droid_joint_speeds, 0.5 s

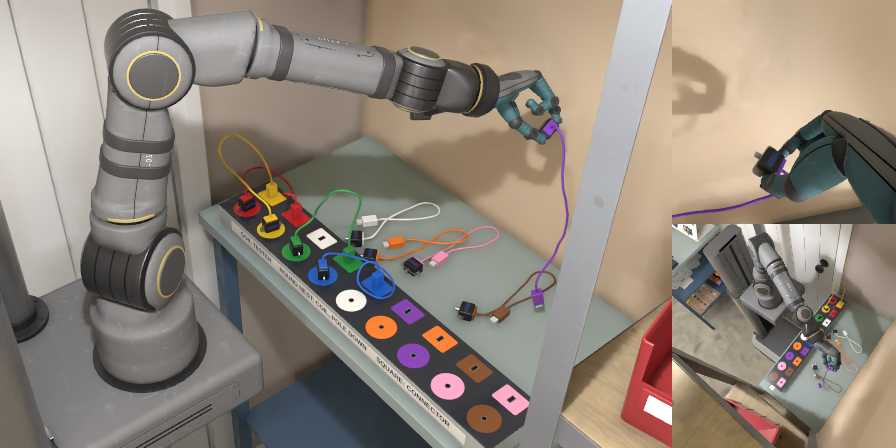R joints -30 7 -53 105 -95 -4 67, 575 -188 1180, 43 -51 -75, 89 13 43, 12, tips 13 22 105, 13 56 105, 5 38 55. Torso joints 574. Base. Camera -251 -778 1838, 48 59 -65, 78 -62 1

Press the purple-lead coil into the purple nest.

[-0.39, 0.93, -0.60, 0.02, 1.17, 0.11, -0.32, 1.00, -0.001, -0.001, 0.000, 0.001, 0.000, 0.000, 0.000, 0.000, -0.002, 0.001, 0.000, 0.000, 0.000]
